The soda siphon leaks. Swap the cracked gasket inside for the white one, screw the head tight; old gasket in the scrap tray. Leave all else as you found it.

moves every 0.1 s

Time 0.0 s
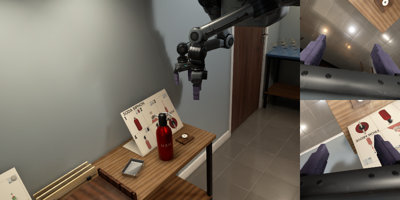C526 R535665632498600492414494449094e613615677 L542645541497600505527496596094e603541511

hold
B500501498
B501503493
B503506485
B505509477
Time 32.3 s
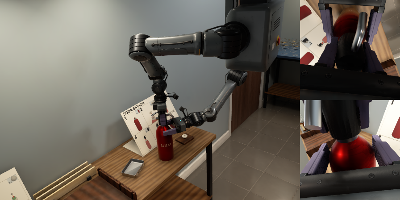C526 R492704561403508479479500598087e612652606 L495692561500600500517500401048e480572509

L500500501500447500500
L500500501500447500500
L500500501501447500500
L500500501501447500500
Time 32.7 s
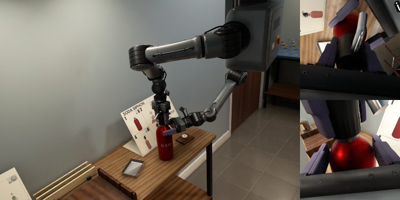C526 R492704561403508479479500598087e612652606 L495692561500600500584500445048e480580503

L500500501500447501500
L500500501500447501500
L499500501500448501500e501510496
L499500501500448501500
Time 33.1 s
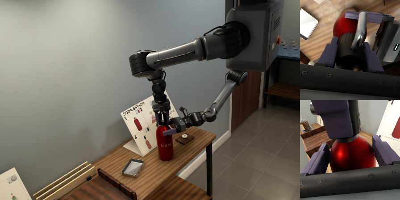C526 R492704561402508479479500598087e612652606 L496692561500600500597500523048e480586500

L499500501500447501500e501507498
L499500500500447501500
L499500500500447501500e501506497
L499500500500447501500
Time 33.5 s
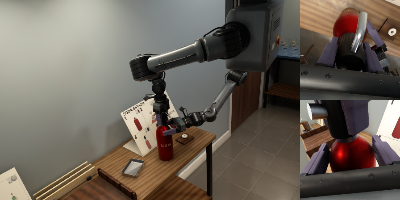C526 R492704561402508479479500598087e612652606 L496692561501600500550500587048e481589498

L499500500500447501500
L499500500500447501500
L499500500499447500500
L499500500499448500500e502507498
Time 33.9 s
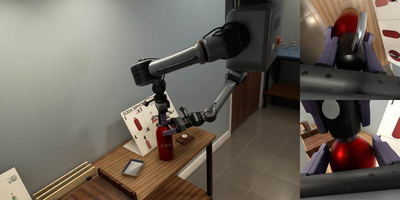C526 R492704561402508479479500598087e612652606 L496692561500600500471500596048e482594495

L499500500499448500500
L499500500499447500500e501504499
L500500499500447500500e500500501
R501501500 L500500499500447500500
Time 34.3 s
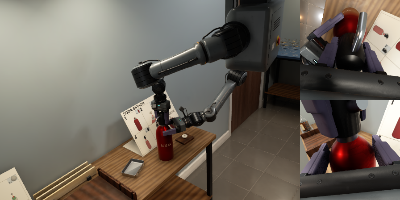C526 R492704561403508479479500598087e612652606 L495692562500600501411500545048e482595495

L500500500499447500500e499497502
L500500500499448500500
L500500499500448500500e501503499
L500500499500447500500e500500499
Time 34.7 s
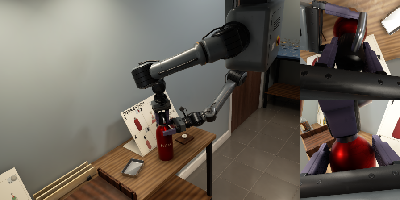C526 R492704561403508479479499598087e612652606 L495692561500600500406500466048e482596494

L500500500500447500500
L500500500500447500500
L501500500500460500500
L500500500500482500500
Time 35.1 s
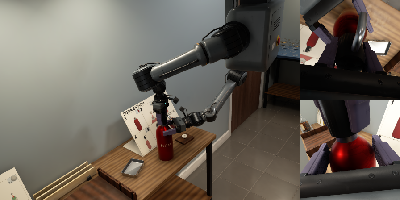C526 R492704561403508479479500598087e612652606 L495692561500600500453500411048e483599494

L500500500500495500500
hold
hold
L500500500500500500516
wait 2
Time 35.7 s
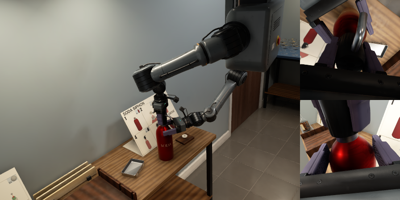C526 R492704561403508479479500598087e612652606 L495692561500600500458500409048e483599494

hold
hold
hold
L500495500500501500500e497492501
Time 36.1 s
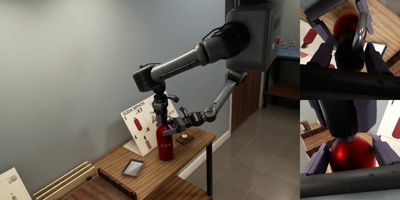C526 R492704561403508479479500598087e612652606 L495692561500600500458500409064e483599494

L500486500500503500500e494482502
L500474501500508500500e492472502
L500464500500513500500e491460504
L500463500500517499500e492457502
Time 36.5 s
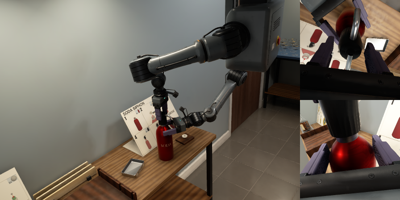C526 R492704561403508479479500598087e612652606 L495681562499600500447500415064e480587495

L500469499500519499500e495462502
L501479500500527500500e498473505
L500491500499541500500e499482506
Re501501500 L500499500499550500500
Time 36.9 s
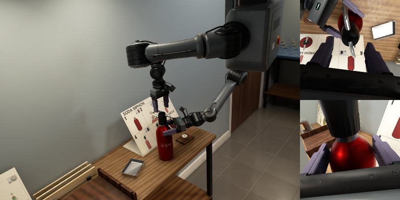C526 R492704561403508479479500598087e612653606 L495671561500600500415500447064e479574496

L501500500500553500500
L500499500500553500500
L500501500500553500500
L500500500500554500500
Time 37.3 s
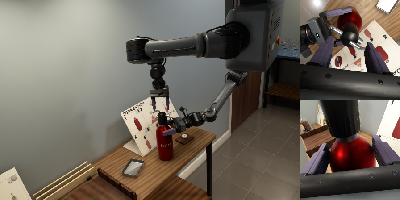C526 R492704561402508479479499598087e612652606 L495672561500600500403500526064e479570497

L500500500500554500500
L500500501500553500500
L500500500500553500500
L500500500500554500500
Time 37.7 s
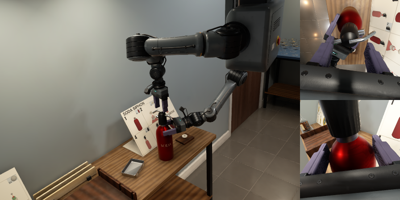C526 R492704561402508479479499598087e612652606 L495672562500600500454500589064e479568499

L500500500500553500500e501489505
L500500500500553500500
L500500500500554500500
L500500499500554500500
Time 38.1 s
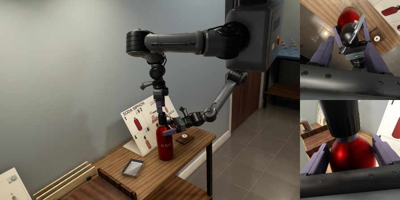C526 R492704561402508479479499598087e612652606 L495672561500600500534500594064e479564501

L500499500500553500500e502487506
L500500500500553500500e501494503
L500500500500553500500
L500501499500553500500e500501500
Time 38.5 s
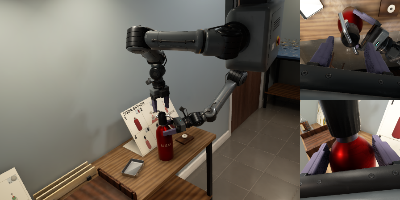C526 R492704561402508479479499598087e612652606 L495672561500600500592500539064e480560502

L500500501500553500500e499504498
L500500500500553500500
L500500500500554500500e500500500
L500500500500554500500
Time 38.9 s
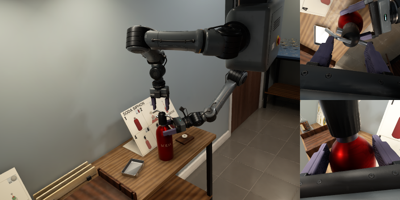C526 R492704561402508479479499598087e612652606 L495672561500600500591500458064e480561502

L501500500500553500500e501498502
L500499500500553500500
L500500500500553499500
L500506500500546500500
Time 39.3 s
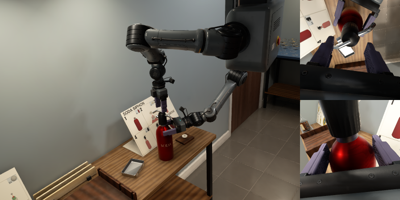C526 R492704561402508479479499598087e612653606 L495671561500600500531500405064e480559503

L501517500500532500500
L501529500500522500500
L499538500500518500500
L500537500500514500500
